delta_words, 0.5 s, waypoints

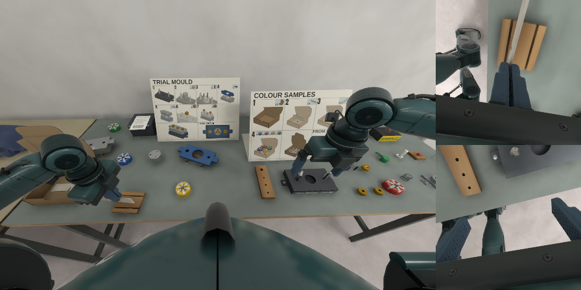R 282 355 237, 1 100 -1, 100 -1 -1, 110. L -315 433 198, 0 100 1, 9 -1 100, 2. Base. Head 0 46. Camera 533, 0 72 70, 100 0 0

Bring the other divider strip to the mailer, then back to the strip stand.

R right 0 L right 13 down 40 near 3 ccw 4 open 1 B500500500
